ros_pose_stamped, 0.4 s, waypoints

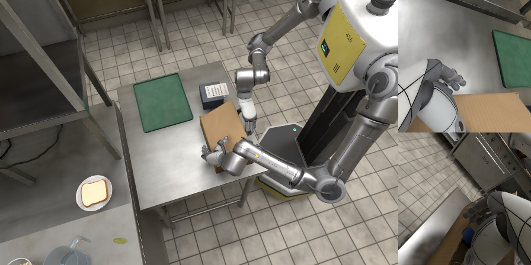R 449 53 110, 19 -4 -98, -20 98 -7, 98, tips 9 -6 133, 25 108 136, 7 108 135, -11 110 131. L 608 139 119, -29 -82 -49, -81 -6 58, 98, tips 9 6 134, 25 -108 136, 6 -108 135, -11 -106 132. Base. Camera 717 644 1190, -4 -47 -88, -98 17 -5
right_pose: {position: {x: 0.4490, y: 0.0526, z: 0.1101}, orientation: {x: -0.104, y: 0.990, z: -0.028, w: 0.091}}
right_gripper: {position: 0.0984}
right_thumb: {thumb_x: 0.0093, thumb_y: -0.0063, thumb_z: 0.1334}
right_index: {index_x: 0.0253, index_y: 0.1082, index_z: 0.1356}
right_middle: {middle_x: 0.0067, middle_y: 0.1084, middle_z: 0.1354}
right_ring: {ring_x: -0.0109, ring_y: 0.1097, ring_z: 0.1307}
left_pose: {position: {x: 0.6078, y: 0.1389, z: 0.1194}, orientation: {x: 0.718, y: -0.479, z: 0.127, w: 0.489}}
left_gripper: {position: 0.0980}
left_thumb: {thumb_x: 0.0093, thumb_y: 0.0061, thumb_z: 0.1336}
left_index: {index_x: 0.0247, index_y: -0.1080, index_z: 0.1356}
left_middle: {middle_x: 0.0065, middle_y: -0.1083, middle_z: 0.1353}
left_ring: {ring_x: -0.0112, ring_y: -0.1059, ring_z: 0.1318}
base: {forward: 0.0000, left: 0.0000, turn_left: 0.000}

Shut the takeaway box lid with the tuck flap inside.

right_pose: {position: {x: 0.4430, y: 0.0524, z: 0.1124}, orientation: {x: -0.095, y: 0.991, z: -0.025, w: 0.093}}
right_gripper: {position: 0.0986}
right_thumb: {thumb_x: 0.0095, thumb_y: -0.0064, thumb_z: 0.1334}
right_index: {index_x: 0.0253, index_y: 0.1076, index_z: 0.1358}
right_middle: {middle_x: 0.0067, middle_y: 0.1083, middle_z: 0.1354}
right_ring: {ring_x: -0.0126, ring_y: 0.1097, ring_z: 0.1307}
left_pose: {position: {x: 0.5999, y: 0.1367, z: 0.1121}, orientation: {x: 0.710, y: -0.515, z: 0.169, w: 0.449}}
left_gripper: {position: 0.0976}
left_thumb: {thumb_x: 0.0091, thumb_y: 0.0057, thumb_z: 0.1337}
left_ring: {ring_x: -0.0112, ring_y: -0.1089, ring_z: 0.1318}
